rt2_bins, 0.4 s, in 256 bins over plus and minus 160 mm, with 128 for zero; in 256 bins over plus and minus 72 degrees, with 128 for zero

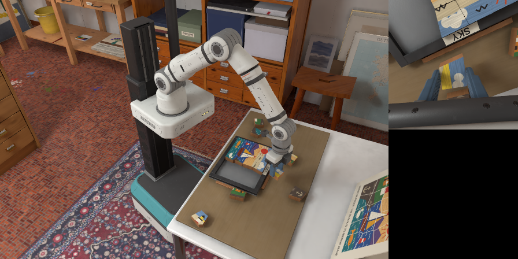R 640 62 87, 0 1 -100, 4 100 1, 41. Base. Camera 1089 -761 1078, -58 50 -65, 68 73 -4

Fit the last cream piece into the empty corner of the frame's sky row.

0 103 93 124 128 128 56 185 128 128 128
